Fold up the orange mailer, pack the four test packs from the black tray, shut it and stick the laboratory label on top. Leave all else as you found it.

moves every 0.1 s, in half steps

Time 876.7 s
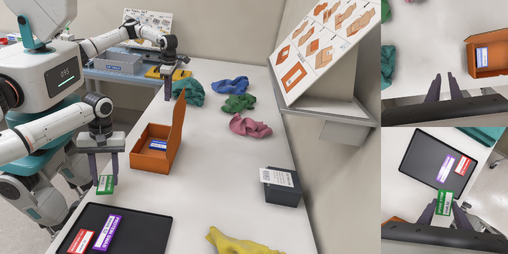C532 R441650400501599490402499478049e393590349 L478637529501600501484501401022e428572584

R544464580492452505500
R546474586494448505500
R545482588498446504500e567474572
R547490590503446506500e557468573
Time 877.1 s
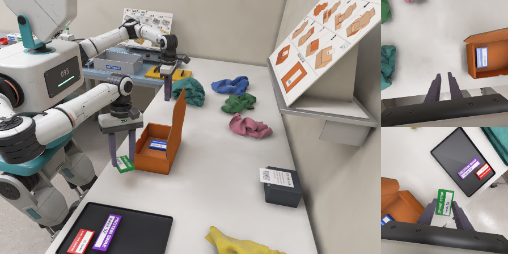C532 R451644418502599486418493443049e411585364 L478637529501600501484501401022e428572584

R547498590505446508500e551480573
R547504592507444507500
R547508592511446505500
R547514590513448505500
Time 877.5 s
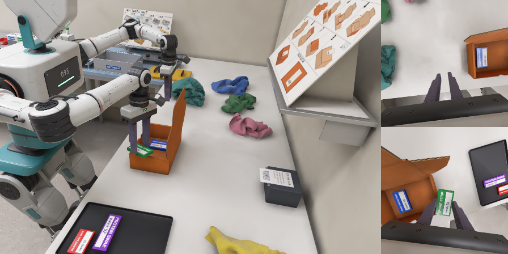C532 R462644438500600491448493415049e422584380 L478637529501600501484501401022e428572584

R545520588512448503500
R542536578510454501500
R534554563508464501500
R520578536506478499500
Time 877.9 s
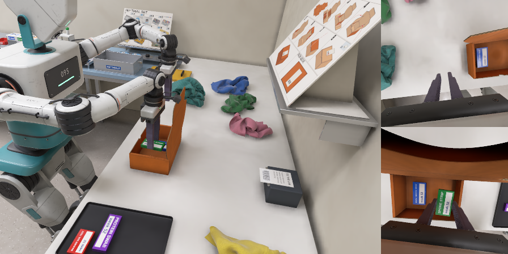C532 R470652455499600498480498402049e428589394 L478637529501600501484501401022e428572584

R507592513
R502582500
R500558498502500500500
R500534498
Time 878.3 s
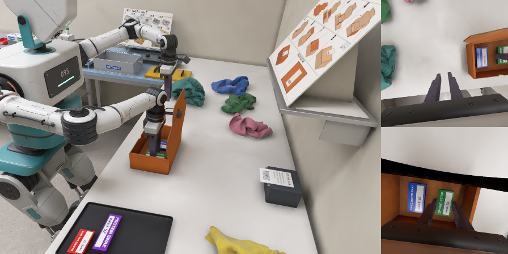C532 R471669457500600500484500401049e429598395 L478637528501600501484501401022e427572584

R500516498500500500511
R500506500
R500504500
hold
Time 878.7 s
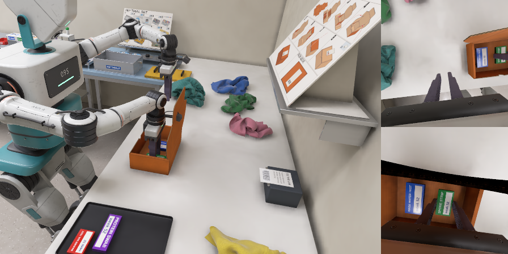C532 R471671456499600500484500401060e429599395 L478637528501600501484501401022e427572584

hold
R500500500
hold
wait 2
R500458500
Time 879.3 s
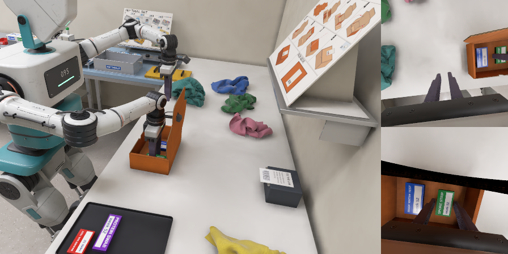C532 R471671456499600500484500401060e429599395 L478637528501600501484501401022e427572584

R500414500
R497396494
R492404485500500502500
R484430455501500508500
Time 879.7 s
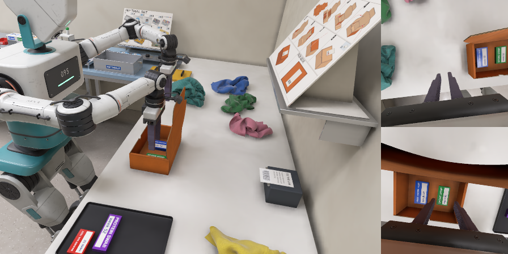C532 R470649454499600500484500401060e428589393 L478637529501600501484501401022e427572584

R471460424501500512532
R465482407501500512500
R463490403501500512500
R463494405501500512500
